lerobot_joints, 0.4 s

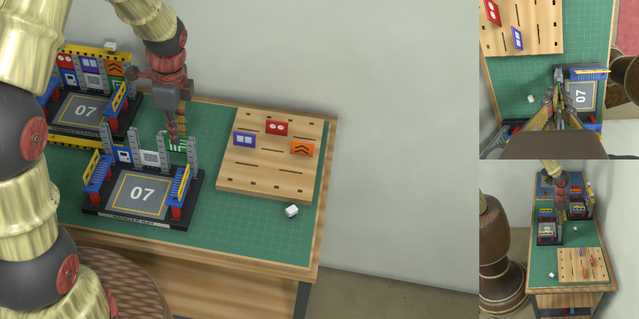R joints 8 10 36 100 0 33 85, 539 -64 163, -1 0 -100, -100 4 1, 3. Torso joints 292. Base. Camera -283 -338 1094, 64 10 -76, 16 -99 1
{"j1.pos": 7.5, "j2.pos": 9.8, "j3.pos": 36.5, "j4.pos": 99.9, "j5.pos": 0.3, "j6.pos": 33.2, "j7.pos": 84.6, "grip.pos": 2, "t1.pos": 292.2, "forward.pos": 0.0, "left.pos": 0.0, "turn_left.pos": 0.0}

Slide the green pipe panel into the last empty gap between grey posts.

{"j1.pos": 7.5, "j2.pos": 14.8, "j3.pos": 39.5, "j4.pos": 97.9, "j5.pos": 0.3, "j6.pos": 26.8, "j7.pos": 84.5, "grip.pos": 0, "t1.pos": 292.2, "forward.pos": 0.1, "left.pos": 0.0, "turn_left.pos": 0.0}
